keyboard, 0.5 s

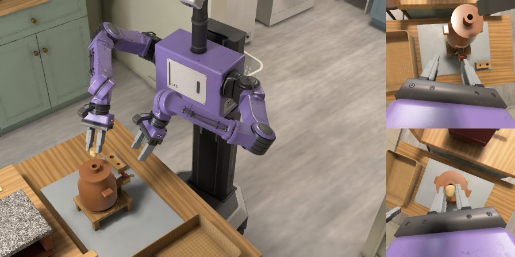R -304 1181 1220, -15 87 -47, -95 0 31, 25. L -154 1199 1226, -47 86 -21, -42 0 91, 53. Base. Camera 1498, 2 66 75, 100 -2 0

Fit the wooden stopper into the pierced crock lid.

R> f13 s4 x25
